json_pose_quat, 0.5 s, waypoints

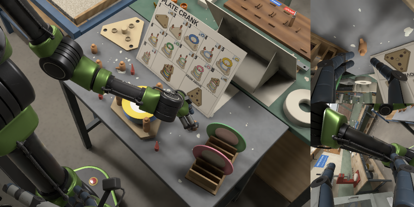R 122 -347 1420, -52 79 -32, 55 2 -83, 126, tips 0 -75 146, 12 74 147, -12 74 147. L 580 -37 928, 45 -13 -88, 27 96 0, 37, tips 0 28 146, 12 -27 146, -12 -26 147. Base. Camera 228 -602 2019, 19 51 -84, 94 -35 0
{"right": {"position": [0.122, -0.347, 1.420], "rotation": [0.581, -0.700, -0.413, 0.025], "gripper": 0.126, "thumb": [0.000, -0.075, 0.146], "index": [0.012, 0.074, 0.147], "middle": [-0.012, 0.074, 0.147]}, "left": {"position": [0.580, -0.037, 0.928], "rotation": [0.238, 0.132, 0.962, -0.032], "gripper": 0.037, "thumb": [0.000, 0.028, 0.146], "index": [0.012, -0.027, 0.146], "middle": [-0.012, -0.026, 0.147]}, "base": [0.000, 0.000, 0.000]}

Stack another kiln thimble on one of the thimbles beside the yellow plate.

{"right": {"position": [0.122, -0.347, 1.419]}, "left": {"position": [0.591, -0.039, 0.880], "rotation": [0.258, 0.129, 0.957, -0.031], "gripper": 0.038, "middle": [-0.012, -0.027, 0.147]}}
